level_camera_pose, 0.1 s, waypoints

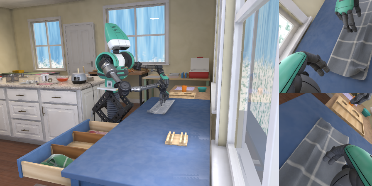R 198 473 1824, -1 100 3, 33 -3 94, 72, tips 15 3 124, 24 90 125, 6 91 125, -10 40 66, -22 39 59. L 240 374 2091, 0 100 0, -52 0 85, 49, tips 15 -15 125, 23 -79 125, 6 -79 125, -10 -41 66, -22 -39 60. Base. Camera 1329, -1 20 98, 100 3 0
R549618706499600503533497594072t500500500i500500500m500500500r500500500l500500500 L560594773500600500448500585049t500500500i500500500m500500500r500500500l500500500 B500500500

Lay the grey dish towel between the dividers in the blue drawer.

R549622706499600503533497594073t500499500i500501500m500500499l501500500 L560594773500600500448500586049i500499500m500499500r500500499l501500499
